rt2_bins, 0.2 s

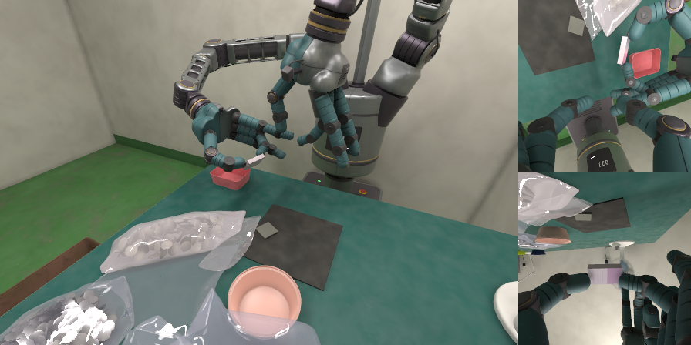R 757 -161 168, 28 89 -36, -95 31 4, 47, tips 0 -39 209, 37 125 232, 0 36 212, -37 137 228. L 686 -72 246, -7 -25 -96, -19 -95 26, 42, tips 0 37 232, 37 -164 207, 0 -34 235, -37 -164 207. Camera 1276 129 491, -76 -39 -52, -46 89 -1

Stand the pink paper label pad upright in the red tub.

0 111 120 134 147 120 133 214 128 128 128 128 128 128 128 128 128 128 128 128 134 101 126 123 129 124 202 128 128 128 128 128 128 128 128 128 128 128 128
